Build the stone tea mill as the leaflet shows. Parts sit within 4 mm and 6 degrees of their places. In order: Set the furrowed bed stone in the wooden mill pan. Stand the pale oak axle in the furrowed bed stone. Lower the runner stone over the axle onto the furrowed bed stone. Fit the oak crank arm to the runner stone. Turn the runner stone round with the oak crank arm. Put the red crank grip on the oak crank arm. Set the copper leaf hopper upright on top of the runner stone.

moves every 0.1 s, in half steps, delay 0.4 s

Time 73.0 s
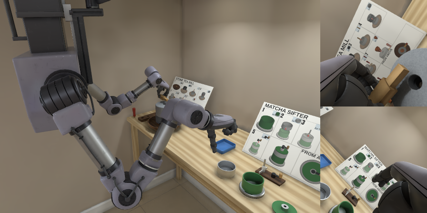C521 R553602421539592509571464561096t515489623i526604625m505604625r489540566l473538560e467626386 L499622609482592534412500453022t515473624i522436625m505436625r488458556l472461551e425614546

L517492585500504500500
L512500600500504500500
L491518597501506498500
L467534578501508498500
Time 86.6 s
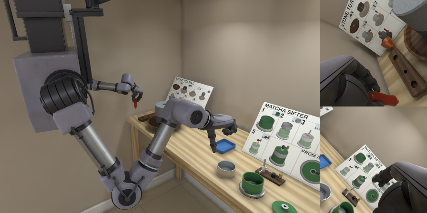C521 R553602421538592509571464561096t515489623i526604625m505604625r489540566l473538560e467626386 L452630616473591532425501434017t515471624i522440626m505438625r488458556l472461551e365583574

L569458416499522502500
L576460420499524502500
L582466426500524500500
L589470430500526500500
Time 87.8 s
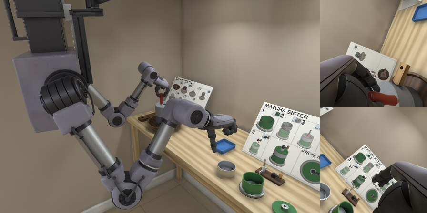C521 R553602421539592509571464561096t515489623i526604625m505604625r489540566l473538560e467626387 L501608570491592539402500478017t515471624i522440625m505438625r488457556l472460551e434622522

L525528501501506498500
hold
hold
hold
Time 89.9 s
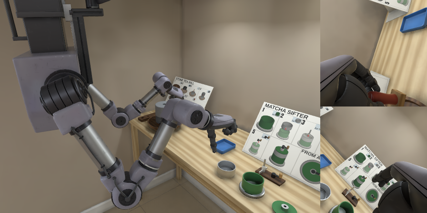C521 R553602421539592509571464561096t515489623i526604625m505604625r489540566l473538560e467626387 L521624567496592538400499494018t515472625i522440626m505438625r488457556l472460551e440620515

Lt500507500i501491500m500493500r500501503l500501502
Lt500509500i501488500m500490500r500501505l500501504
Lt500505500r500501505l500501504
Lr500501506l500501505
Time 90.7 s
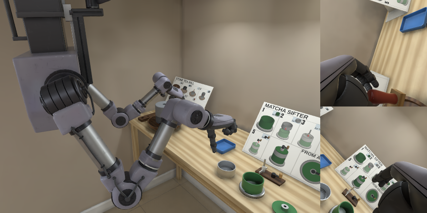C521 R553602421539592509571464561096t515489623i526604625m505604625r489540566l473538560e467626387 L521624567496592538400498494039t515481625i523427626m505427625r488458560l473461554e440620515

L502464501
L500470500
L500482500
hold
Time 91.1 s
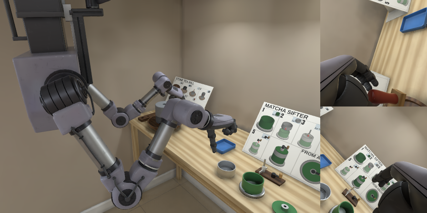C521 R553602421539592509571464561096t515489623i526604625m505604625r489540566l473538560e467626387 L521623567496592538400498494041t515481625i523425626m505426625r489459565l473462559e441619515

hold
hold
hold
Lt500501500i500499500m500498500
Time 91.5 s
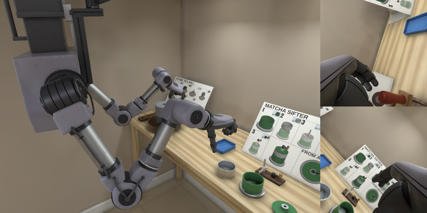C521 R553602421539592509571464561096t515489623i526604625m505604625r489540566l473538560e467626387 L521616567496592538400499494041t515481625i523425626m505426625r489460566l473462560e443617516

Lt500505500i500495500m500495500
Lt500508500i501492500m500492500
Lt500511500i501490500m500490500
Lt500511500i501489500m500489500
Lt500511500i501489500m500489500
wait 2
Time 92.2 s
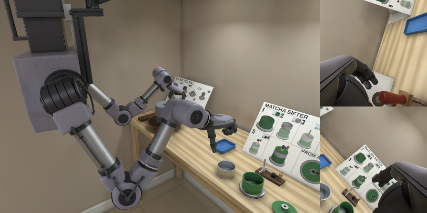C521 R553602421539592509571464561096t515489623i526604625m505604625r489540566l473538560e467626387 L521617567496592538400498494052t515487625i524419626m505419625r489460566l473462560e444617516

hold
hold
hold
B505504504
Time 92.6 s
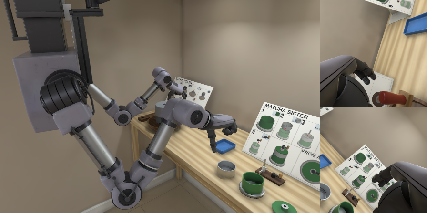C521 R553602421539592509571464561096t515489623i526604625m505604625r489540566l473538560e467626387 L521617567496592538400498494077t515499625i525407626m505407625r489460566l473462560e444617516

B515511511
B525519519
B534527526
B542534531
B547538535
B550540538
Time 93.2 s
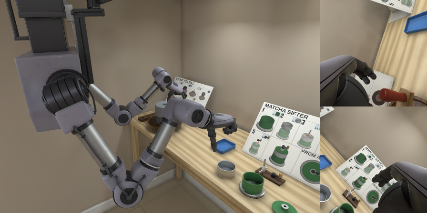C521 R554602425538592509570465562096t515489623i526604625m505604625r489540566l473538560e469626390 L521617570495592538400498492078t515500625i525407626m505407625r489460566l473462560e444617519

B550540539
B549540538
B545536534
B537530528
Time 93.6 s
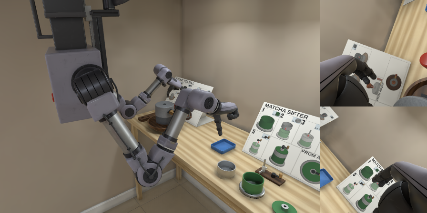C521 R567602457537592513564464568096t515489623i526604625m505604625r489540566l473538560e485626414 L521617599492592538401499484078t515500625i525407626m505407625r489460566l473462560e449617541

B529524523
B520516516
B510508508
hold
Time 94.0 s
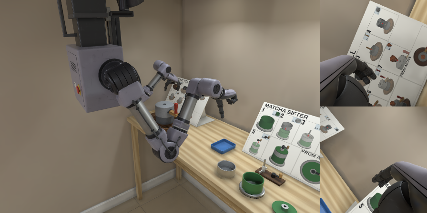C521 R579602499536592517556464574096t515489623i526604625m505604625r489540566l473538560e502626447 L517616635488592537404499473078t515500625i525407626m505407625r489460566l473462560e452617568

hold
hold
hold
hold
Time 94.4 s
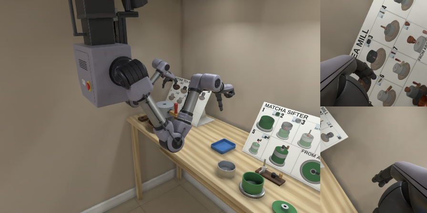C521 R582602518535592519553464577096t515489623i526604625m505604625r489540566l473538560e508626462 L513616650487592536405499468078t515500625i525407626m505407625r489460566l473462560e452617581

hold
L498500499497510501500
L497502501495522504500
L493506503492532505500
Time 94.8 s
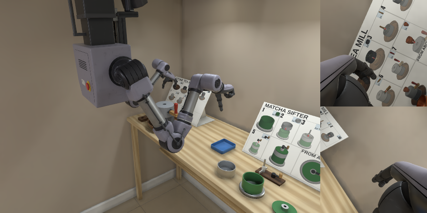C521 R582602517535592519553464577096t515489623i526604625m505604625r489540566l473538560e508626461 L513616649486592536405499468078t515500625i525407626m505407625r489460566l473462560e452617580

L493512503490540505500
L492518502489546507500
L492524502489550507500
L493528503487550506500
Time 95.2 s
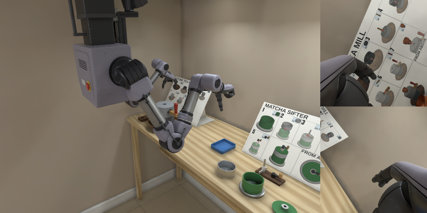C521 R582602517535592519553464577096t515489623i526604625m505604625r489540566l473538560e508626461 L513617649488593535403497475078t515500625i525407626m505407625r489460566l473462560e450617582

L493534503486552508500
L493538503486552508500
L493544503487550506500
L493552503487550506500
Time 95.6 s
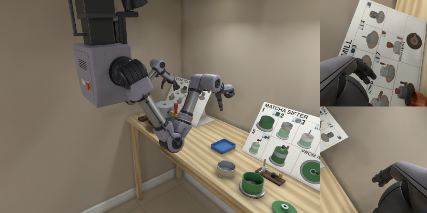C521 R582602517535592519553464577096t515489623i526604625m505604625r489540566l473538560e508626461 L512620650494595532401491508078t515500625i525407626m505407625r489460566l473462560e444616592

L495560501489548507500
L495570501489544507500
L495578501490542505500
L496568502493530503500
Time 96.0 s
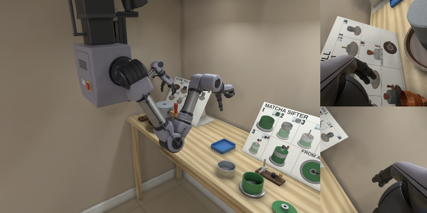C521 R582602517535592519553464577096t515489623i526604625m505604625r489540566l473538560e508626461 L511629650499597524412488545078t515500625i525407626m505407625r489460566l473462560e441612600

L497552501496518502500
L498528499499508502500
hold
hold
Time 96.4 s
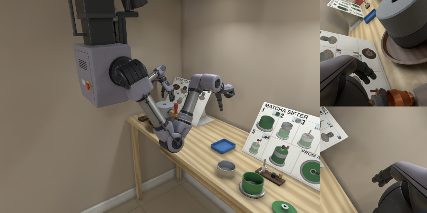C521 R582602517535592519553464577096t515489623i526604625m505604625r489540566l473538560e508626461 L510643650501599516432489572078t515500625i525407626m505407625r489460566l473462560e443608604

hold
L502518501
L502536501500498500500
L500540500
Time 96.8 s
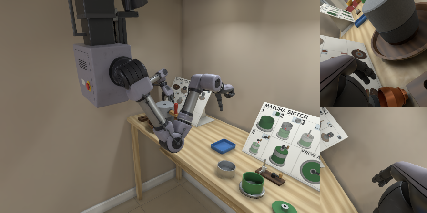C521 R582602517535592519553464577096t515489623i526604625m505604625r489540566l473538560e508626461 L509650650501599514439489578078t515500625i525407626m505407625r489460566l473462560e445606604

L500536500
L500532500
L500526500
L500516500
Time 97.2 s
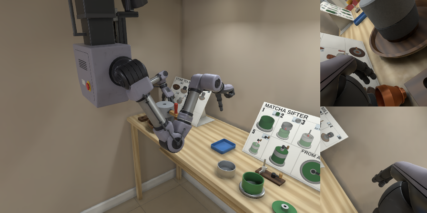C521 R582602517535592519553464577096t515489623i526604625m505604625r489540566l473538560e508626461 L510655650501599514438489578078t515500625i525407626m505407625r489460566l473462560e446606603

hold
hold
hold
Lt500499500i500501500m500502500
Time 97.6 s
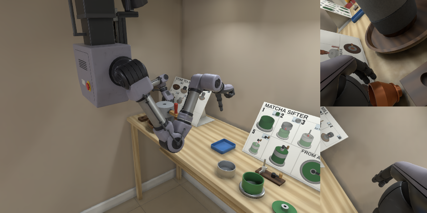C521 R582602517535592519553464577096t515489623i526604625m505604625r489540566l473538560e508626461 L509662650501599514438489578078t515500625i525407626m505407625r489460566l473462560e446606603

Lt500496500i500504500m500505500
Lm500505500
Lt500496500i500504500m500505500
Lt500496500i500504500m500505500
Lt500496500i500504500m500505500
Lt500496500i500504500m500505500
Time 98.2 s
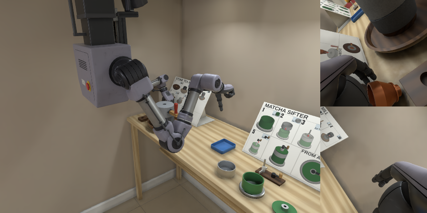C521 R582602517535592519553464577096t515489623i526604625m505604625r489540566l473538560e508626461 L510662650501599514438489578073t515497625i524409626m505410625r489460566l473462560e447606603

Lt500496500i500504500m500505500
Lt500496500i500505500m500505500
Lt500496500i500505500m500505500
Lt500496500i500505500m500501500
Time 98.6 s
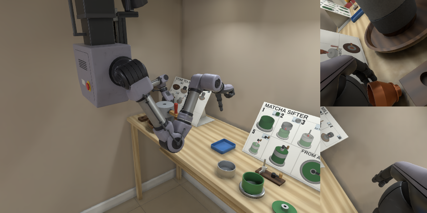C521 R582602517535592519553464577096t515489623i526604625m505604625r489540566l473538560e508626461 L509662650501599514438489578063t515493625i524414626m505416625r489460566l473462560e447606603

Lt500501500i500505500m500499500
Lt500497500i500501500m500502500
Lt500490499i500504499m500505499r500500498l500500498
Lt501482498i500506499m500508498r500500497
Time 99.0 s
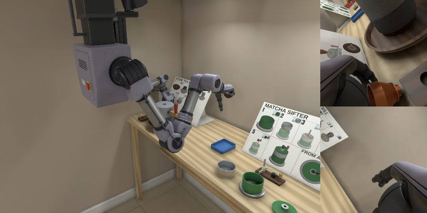C521 R582602517535592519553464577096t515489623i526604625m505604625r489540566l473538560e508626461 L509662650501599514438489578055t515490625i524420626m505421625r489460566l473462560e447606603

Lt501481498i499508499m500508498l500500497
L500496500t501481498i499510499m500510498r500500497
L500476500r500500497l500500498
L500450500l500500498
L501420498500502500500r500500497l500500498
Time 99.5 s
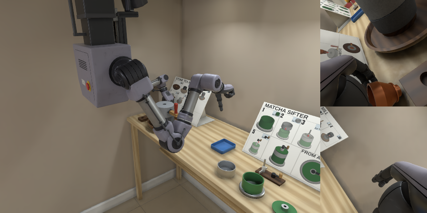C521 R582602517535592519553464577096t515489623i526604625m505604625r489540566l473538560e508626461 L509662650501599514438489578052t515488624i523421625m505421625r489460563l473462558e447606603

L499402490500506496500
L495396474500512488500r500499497l500499498
L491400457501520482500
L487408441503528476500
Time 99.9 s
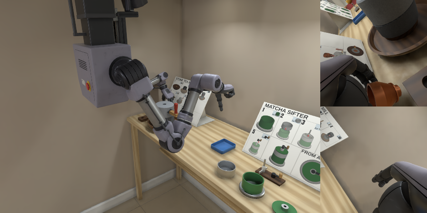C521 R582602517535592519553464577096t515489623i526604625m505604625r489540566l473538560e508626461 L509655650501599515438489578052t515488624i523421625m505422625r489460560l473462555e446607603

L487420429503534472500r500499499l500499498
L485436424502538469500
L485448424501538468500
L484458425501538468500r500498499l500499499
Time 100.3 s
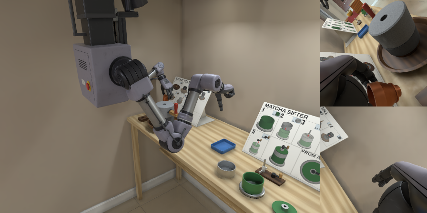C521 R582602517535592519553464577096t515489623i526604625m505604625r489540566l473538560e508626461 L509633644512598516446493584052t515488624i523421625m505422625r488459557l473462553e441609604

L486466426501538468500
L489472426502538466500
L487476425502538466500
L486482426503538467500
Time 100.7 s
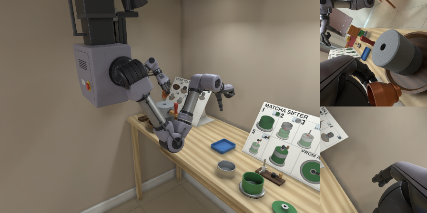C521 R582602517535592519553464577096t515489623i526604625m505604625r489540566l473538560e508626461 L506620628538592512469500595052t515488624i523421625m505422625r488458556l472461551e430614604

L488488427503538467500
L490496431501536468500
L490502436501532471500
L491508448502526478500
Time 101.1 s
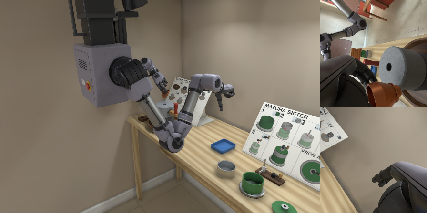C521 R582602517535592519553464577096t515489623i526604625m505604625r489540566l473538560e508626461 L504613612560580501496501600052t515488624i523421625m505422625r488457556l472460551e420617604

L496510465500520484500
L500508481
L499504495499504497500
L500500500
